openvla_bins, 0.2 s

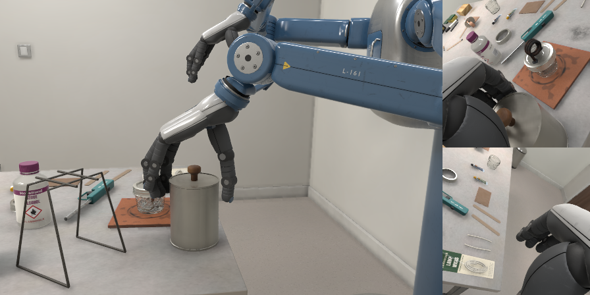R -8 -213 1129, -1 98 22, -99 -4 15, 136, tips 21 -15 175, 30 148 177, 6 149 178, -18 150 173, -40 147 146. L -51 81 731, 0 98 21, 94 7 -32, 111, tips 21 -1 177, 30 -132 178, 6 -134 178, -18 -133 172, -39 -134 152. Camera 346, 1 -98 -22

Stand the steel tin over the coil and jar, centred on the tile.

128 128 129 128 128 128 255 128 128 128 128 128 128 128 128 128 128 128 128 128 128 128 128 133 129 128 128 128 181 128 122 128 128 134 129 128 134 128 128 133 128 128 134 130
